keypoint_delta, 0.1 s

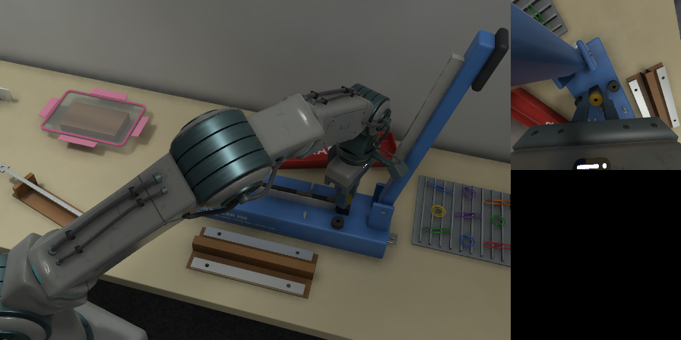R 190 852 690, 1 100 0, -62 0 -79, 23. Base. Camera 951, 1 75 66, 100 -2 0

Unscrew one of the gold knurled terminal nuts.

R501500499506501509493501492 B500500500
